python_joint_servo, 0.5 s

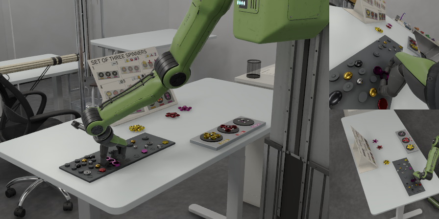R joints 10 26 48 -87 144, 293 -486 6, 4 -8 -100, -89 -45 0, 12, tips 18 27 106, 17 66 107, 6 44 68, -10 40 60. Torso joints 908. Camera 784 841 668, -44 -84 -32, -89 47 0
arm.servo_j([0.171, 0.450, 0.838, -1.524, 2.506])
arm.gripper.move(0.012)
arm.move_thumb(0.018, 0.027, 0.106)
arm.move_index(0.017, 0.066, 0.107)
arm.move_middle(0.006, 0.044, 0.068)
arm.move_ring(-0.010, 0.040, 0.060)
torso.move(0.908)

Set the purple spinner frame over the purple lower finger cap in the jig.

arm.servo_j([-0.009, 0.570, 1.222, -1.609, 2.277])
arm.gripper.move(0.000)
arm.move_thumb(0.019, 0.036, 0.103)
arm.move_index(0.019, 0.056, 0.103)
arm.move_middle(0.006, 0.045, 0.063)
arm.move_ring(-0.010, 0.041, 0.057)
